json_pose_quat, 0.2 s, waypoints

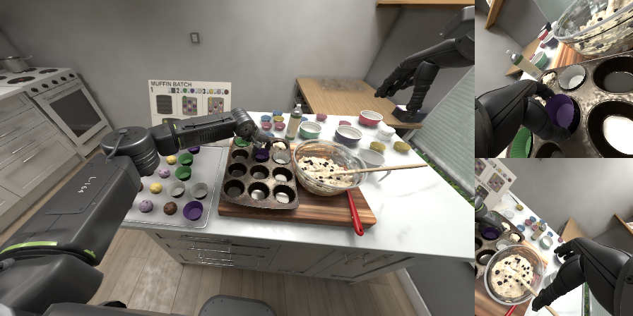R 477 -278 1292, 0 0 -100, 100 0 0, 81, tips 13 -10 103, 18 89 104, 3 90 105, -11 90 102, -24 88 86. L 617 -36 1000, 1 0 -100, -71 71 0, 58, tips 13 -4 105, 20 -75 105, 5 -75 105, -8 -35 48, -18 -35 44. Base. Camera 136 7 1438, 71 8 -70, 11 -99 0
{"right": {"position": [0.477, -0.278, 1.292], "rotation": [0.001, -0.707, -0.707, 0.000], "gripper": 0.081, "thumb": [0.013, -0.010, 0.103], "index": [0.018, 0.089, 0.104], "middle": [0.003, 0.090, 0.105], "ring": [-0.011, 0.090, 0.102], "little": [-0.024, 0.088, 0.086]}, "left": {"position": [0.617, -0.036, 1.000], "rotation": [0.003, -0.382, 0.924, 0.000], "gripper": 0.058, "thumb": [0.013, -0.004, 0.105], "index": [0.020, -0.075, 0.105], "middle": [0.005, -0.075, 0.105], "ring": [-0.008, -0.035, 0.048], "little": [-0.018, -0.035, 0.044]}, "base": [0.000, 0.000, 0.000]}

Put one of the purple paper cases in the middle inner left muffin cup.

{"right": {"rotation": [0.001, -0.707, -0.707, 0.001]}, "left": {"position": [0.617, -0.034, 0.995], "gripper": 0.060, "thumb": [0.013, -0.003, 0.105], "index": [0.020, -0.077, 0.105], "middle": [0.005, -0.076, 0.105], "little": [-0.018, -0.035, 0.043]}}
